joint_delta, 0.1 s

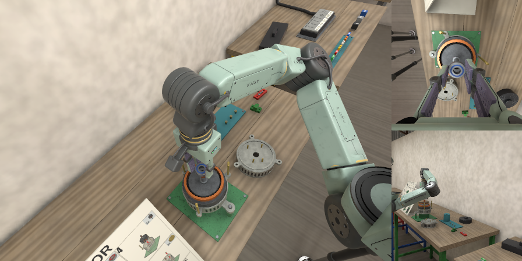R joints 31 112 -58 113 -56 107 -10, 530 198 219, 1 0 -100, 97 23 1, 32. Torso joints 618. Base. Camera 311 326 700, 53 -31 -79, -61 -79 -10

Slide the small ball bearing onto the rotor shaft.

R501498499505499497503468 B500500500
